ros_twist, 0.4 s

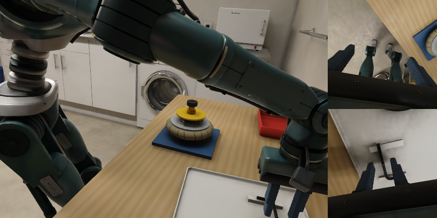R 477 -545 40, -1 -1 -100, -85 52 0, 33. L 408 80 247, 0 0 -100, 0 -100 0, 110. Base. Camera 150 -790 371, 29 88 -38, 96 -29 6

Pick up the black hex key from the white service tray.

right_twist: {linear: {x: -0.001, y: 0.000, z: -0.041}, angular: {x: 0.00, y: 0.00, z: 0.00}}
right_gripper: {position: 0.033}
left_twist: {linear: {x: 0.000, y: 0.000, z: 0.000}, angular: {x: 0.00, y: 0.00, z: 0.00}}
left_gripper: {position: 0.110}
cmd_vel: {linear: {x: 0.000, y: 0.000}, angular: {z: 0.000}}
